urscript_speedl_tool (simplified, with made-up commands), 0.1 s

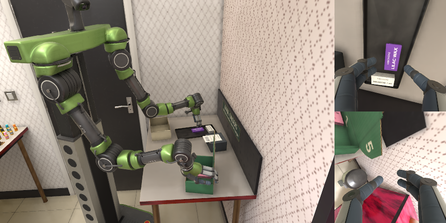R 151 733 746, 77 64 5, 63 -73 -27, 30, tips 0 -24 145, 12 23 146, -12 23 146. L 173 859 1484, 9 100 -1, -23 3 97, 59, tips 0 39 145, 12 -38 147, -12 -37 147. Base. Camera 1797, -3 45 89, 100 6 0

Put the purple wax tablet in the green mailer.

right: speedl(in_tool([0.000, 0.000, 0.000, 0.00, 0.00, 0.00]), a=5)
right: rq_move(195)
right: set_thumb([0.000, 0.000, 0.000])
right: set_index([0.000, 0.000, 0.000])
right: set_middle([0.000, 0.000, 0.000])
left: speedl(in_tool([-0.009, 0.014, 0.110, 0.00, 0.00, 0.00]), a=5)
left: rq_move(137)
left: set_thumb([0.000, 0.000, 0.000])
left: set_index([0.000, 0.000, 0.000])
left: set_middle([0.000, 0.013, 0.000])
set_base([0.000, 0.000, 0.00])
